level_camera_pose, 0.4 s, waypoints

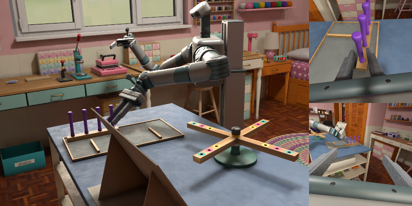R -245 256 2204, -16 10 -98, -98 5 17, 128. L -210 482 1331, -63 57 -52, -64 0 77, 32. Base. Camera 548, -1 29 96, 100 4 0
R439564801484510402402505517128 L447621583437557448436500577032 B500500500

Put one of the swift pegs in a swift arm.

L447621582437557448436500577032
